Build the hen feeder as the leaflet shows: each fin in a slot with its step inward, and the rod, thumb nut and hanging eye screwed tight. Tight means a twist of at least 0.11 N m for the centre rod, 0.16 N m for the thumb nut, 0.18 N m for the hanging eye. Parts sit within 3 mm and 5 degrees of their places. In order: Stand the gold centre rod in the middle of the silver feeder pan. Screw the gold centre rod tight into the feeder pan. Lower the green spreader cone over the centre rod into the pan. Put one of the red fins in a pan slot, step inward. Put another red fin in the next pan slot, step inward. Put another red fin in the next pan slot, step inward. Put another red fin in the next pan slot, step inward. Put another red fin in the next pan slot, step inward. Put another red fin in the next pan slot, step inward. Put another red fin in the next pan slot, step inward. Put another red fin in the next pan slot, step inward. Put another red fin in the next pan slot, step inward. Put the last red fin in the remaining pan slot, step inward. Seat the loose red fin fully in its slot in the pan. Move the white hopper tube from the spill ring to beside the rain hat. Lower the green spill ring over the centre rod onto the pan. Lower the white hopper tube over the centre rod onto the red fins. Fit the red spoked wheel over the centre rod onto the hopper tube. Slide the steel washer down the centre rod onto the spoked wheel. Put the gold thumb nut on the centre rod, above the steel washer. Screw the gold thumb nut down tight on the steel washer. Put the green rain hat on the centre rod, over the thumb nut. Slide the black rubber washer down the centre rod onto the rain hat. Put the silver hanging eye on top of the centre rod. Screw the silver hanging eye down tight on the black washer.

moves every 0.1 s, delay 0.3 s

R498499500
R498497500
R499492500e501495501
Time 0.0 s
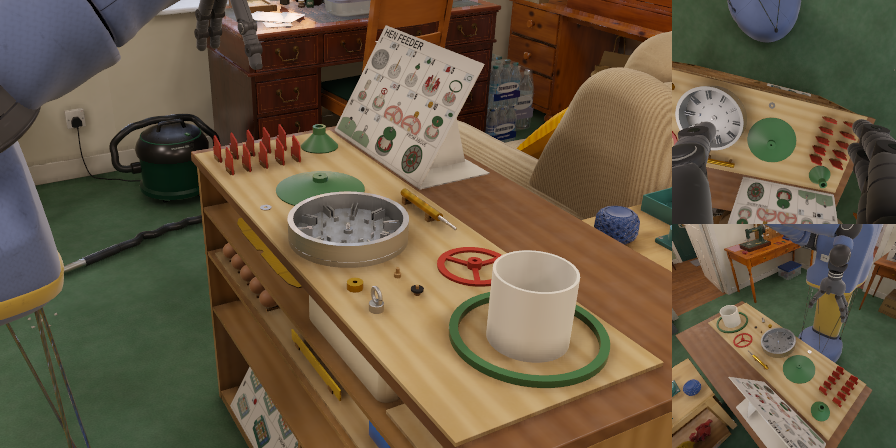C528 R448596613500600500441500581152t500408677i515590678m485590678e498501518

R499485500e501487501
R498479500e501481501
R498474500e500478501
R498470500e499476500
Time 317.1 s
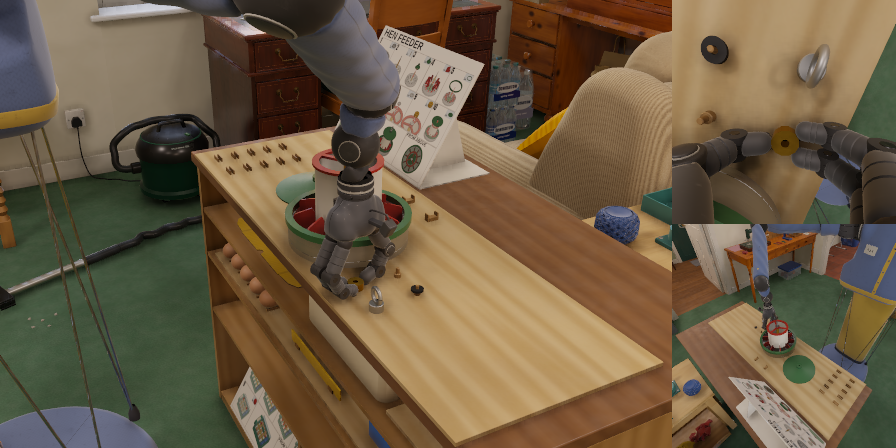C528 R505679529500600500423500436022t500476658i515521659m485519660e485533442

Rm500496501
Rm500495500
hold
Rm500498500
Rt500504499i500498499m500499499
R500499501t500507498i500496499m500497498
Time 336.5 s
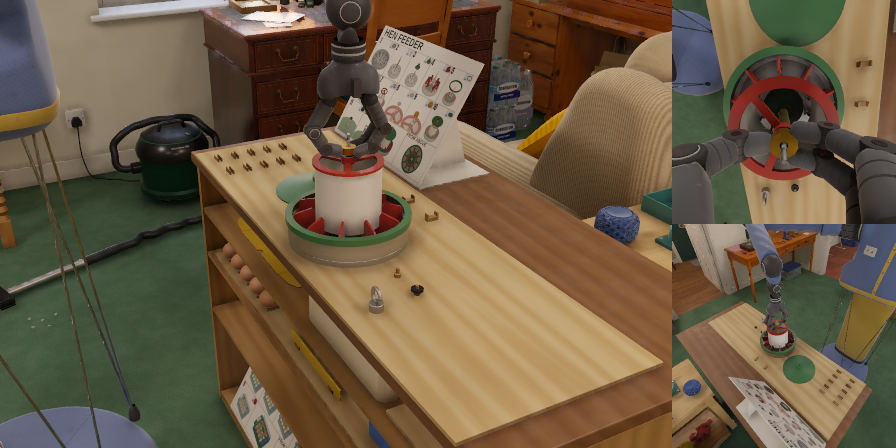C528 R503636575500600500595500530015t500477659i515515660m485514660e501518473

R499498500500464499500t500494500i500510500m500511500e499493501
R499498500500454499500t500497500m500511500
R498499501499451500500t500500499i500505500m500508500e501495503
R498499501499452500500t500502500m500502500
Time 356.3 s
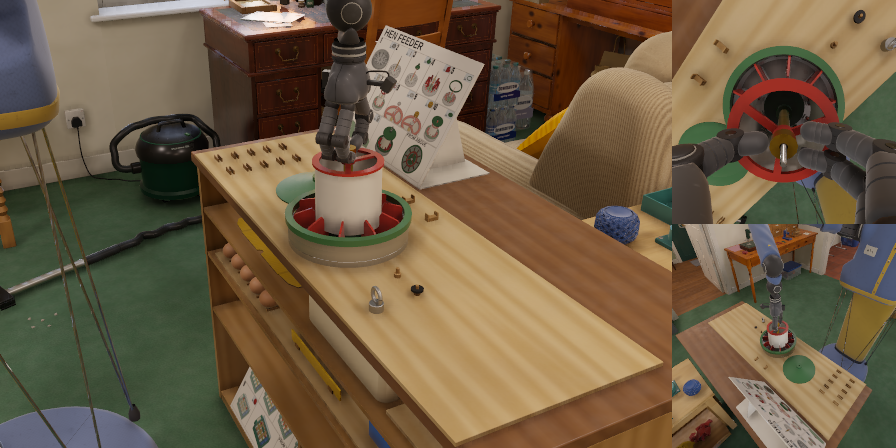C528 R503636575500600500458500409031t500472659i515526660m485526660e501500480

R499498501500502500500t500505500i500495500m500495500
R499498501500502500500
R498498501500502500500t500504500i500495500m500495500
Rt500498500i500495500m500495500
R498499501500502500500i500495500m500495500
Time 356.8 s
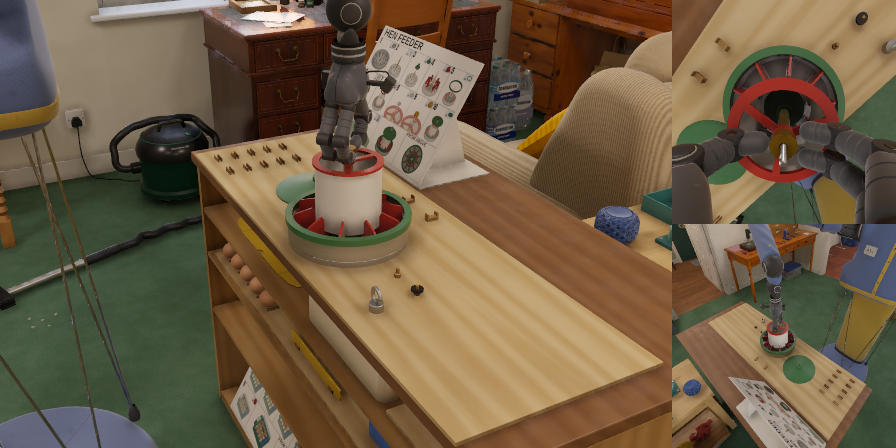C528 R503636575500600500458500409028t500474659i515524660m485525660e501500480

R498499501500507500500i500495500m500495500
R499499501500514500500i500499500m500495500
R499499501500528500500t500502500m500499500
R499499501500542500500t500506498i500496498m500497498e500507497
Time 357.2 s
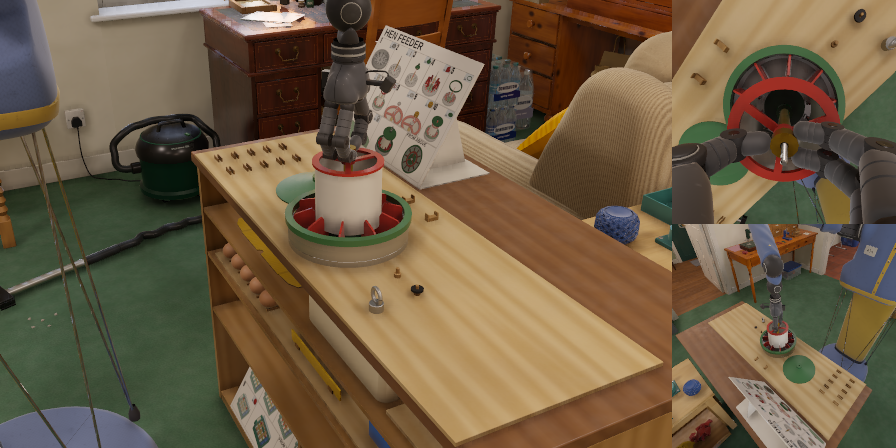C528 R503636575500600500456500410021t500475659i515518660m485518660e501501480

R499499501500549500500t500511495i500493496m500494496
R499498501500551500500t500513494i500490495m500491495
R498498501500550500500t500511494e500507496
R498498501500550500500t500512495i500489496m500490496
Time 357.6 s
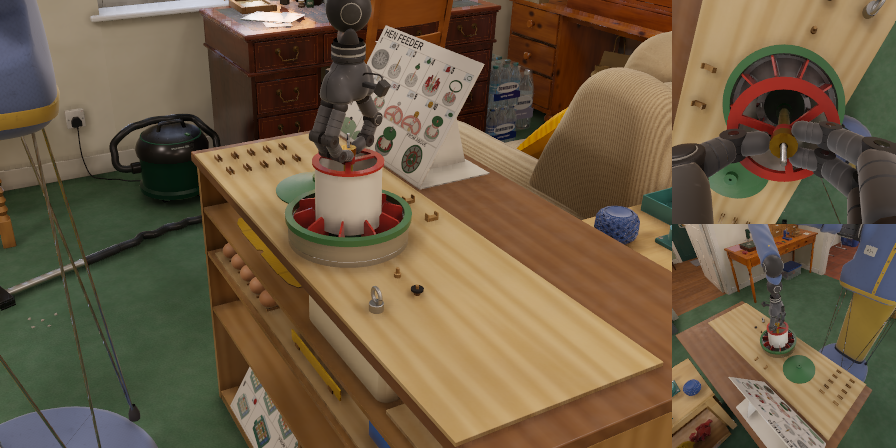C528 R503636575499600501425500434019t500476659i515517660m485516660e501503479

R498498501500550501500
R498498501500551501500e500509497
R498498501499550500500t500512494i500490495
R498498501499550500500
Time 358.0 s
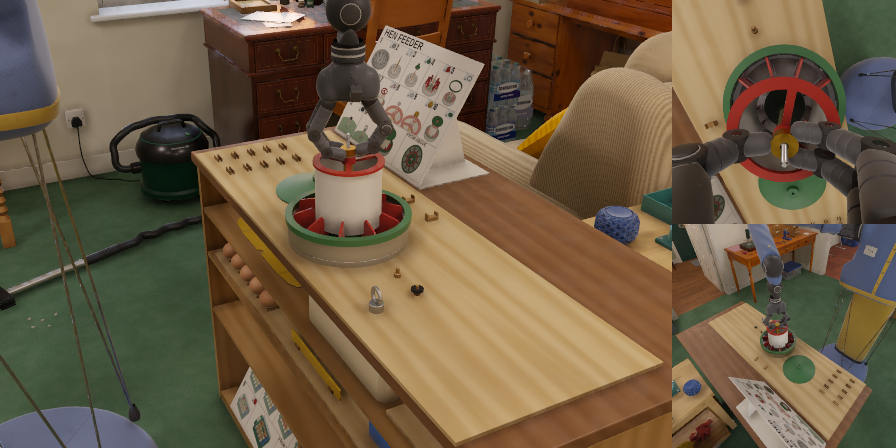C528 R503636575500600501400500492015t500478658i515516659m485516659e501505478

R498499501500549500500e500509496
R499498501500538500500
R499498501500527500500
R498498501500522500500
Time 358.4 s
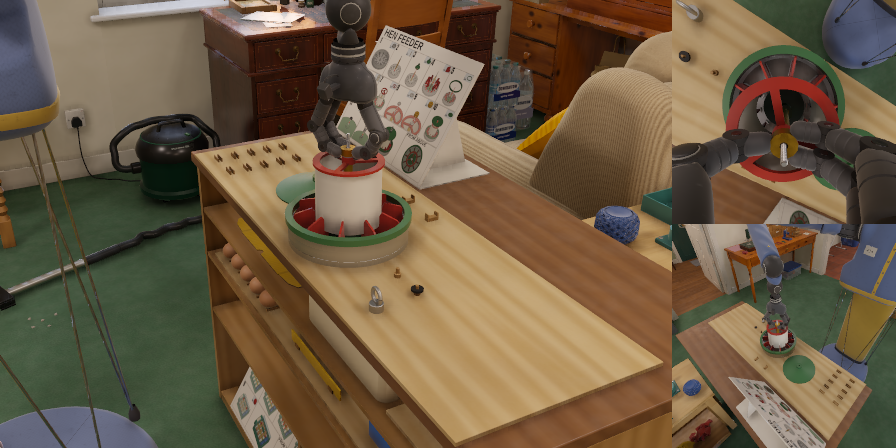C528 R503636575500600500427500568015t500478659i515515660m485515660e501509477

R498498501500521500500
R498498501500520500500e500502500
R498498501500520500500
R499498501500521500500
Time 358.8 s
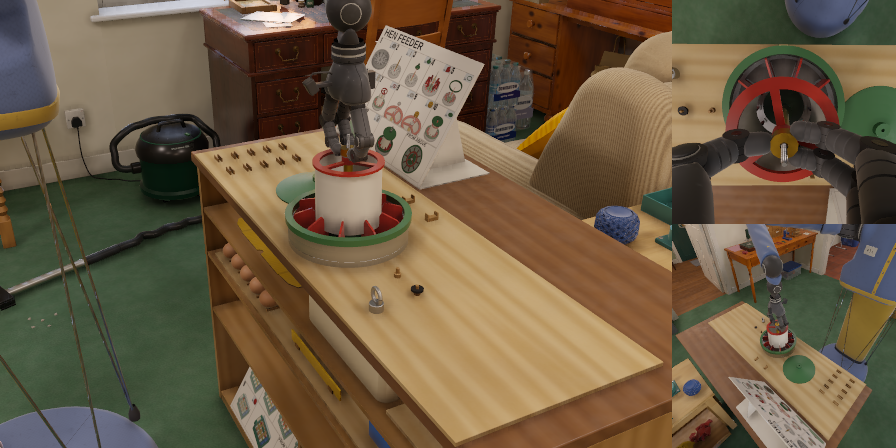C528 R503636575500600500465499594015t500478659i515515660m485515660e501511476

R498498501500521500500
R498498501500520500500
R498498502500520500500e499502499
R498498502500521500500
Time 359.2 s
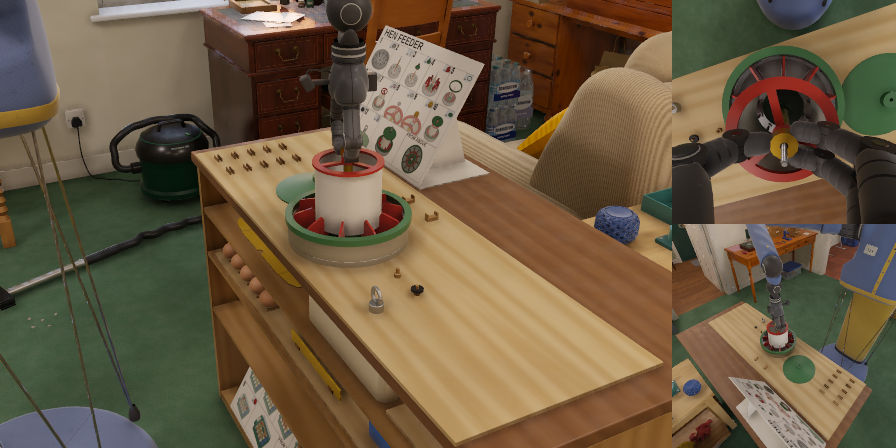C528 R503636575499600501495499600015t500478659i515515660m485515660e501512475

R498498501499520500500
R499498501499515500500
R499498501500497500500
hold
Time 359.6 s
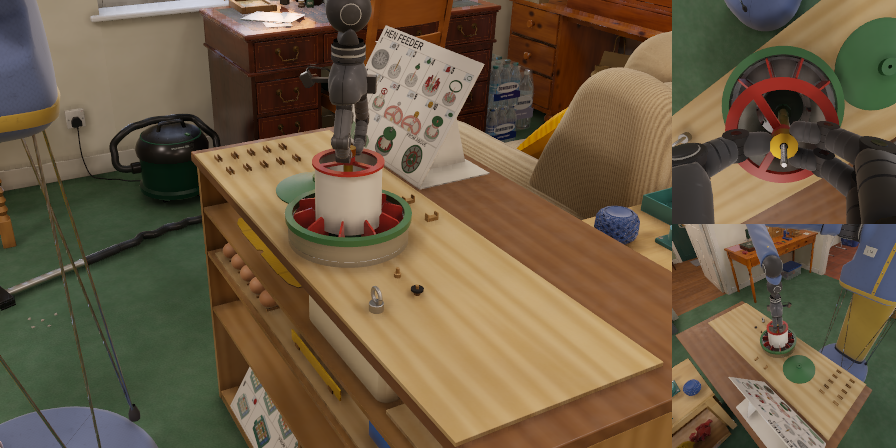C528 R503636575499600501525499597015t500477659i515515660m485515660e501513475

hold
hold
hold
R498498501500506500500t500510495i500492496m500492496
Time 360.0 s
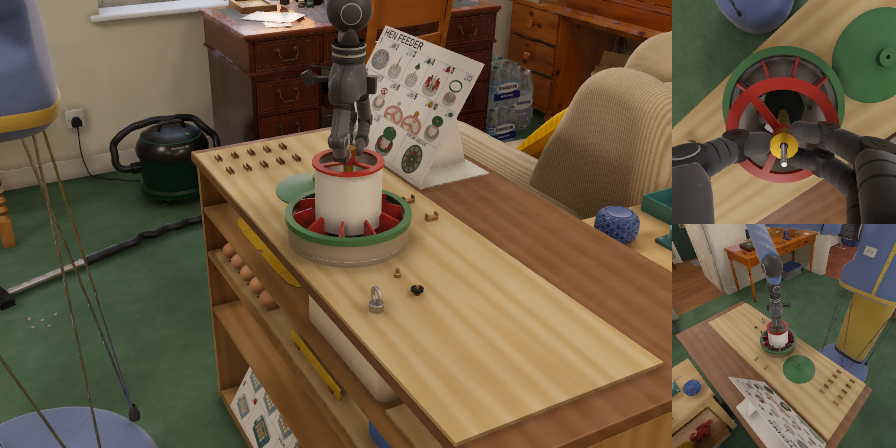C528 R503636575499600501529500596015t500478659i515515660m485515660e501513475

R498498500500510500500t500508496i500493497m500494497
R498498500500508500500t500509495i500493496m500493496
Rt500510495i500492496m500491496
Rt500512494i500491495m500490495
Ri500490495
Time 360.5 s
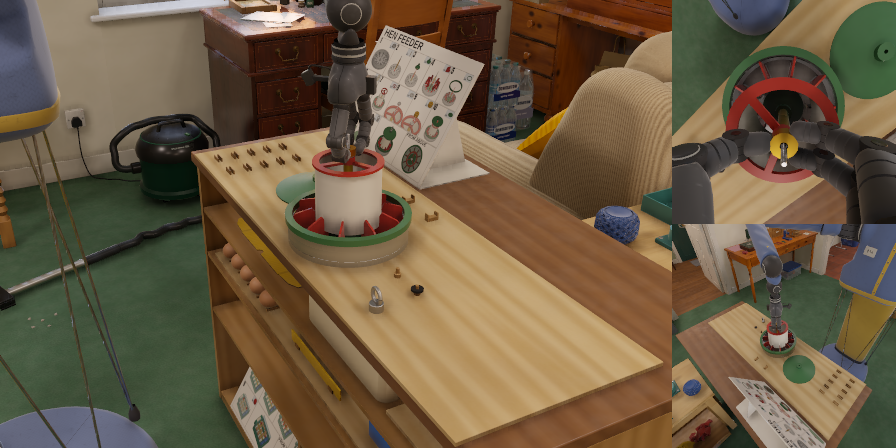C528 R503636575499600501536500593016t500477659i515515660m485515660e501514474

Rt500509495i500493496m500492496
Rt500503499i500497499m500497499
Rt500499500i500501500m500501500
Rt500498500i500502500m500502500
R499497501t500497500i500503500m500503500
R499489501t500496500i500504500m500504500
R499478500t500489499i500513499m500513499e497487498
R498469500t500491499i500514499e495471499
